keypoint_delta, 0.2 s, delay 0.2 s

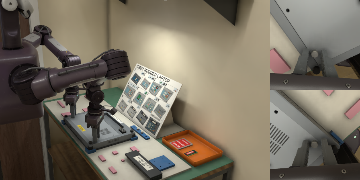R -168 722 1261, 0 100 0, -20 0 -98, 23. L -317 721 1501, 0 100 0, -6 0 -100, 23. Base. Camera 1564, 1 36 93, 100 -1 0

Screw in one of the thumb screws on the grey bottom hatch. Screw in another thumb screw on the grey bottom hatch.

R500499500473501489526501513 L500501500524499516475499485 B500500500
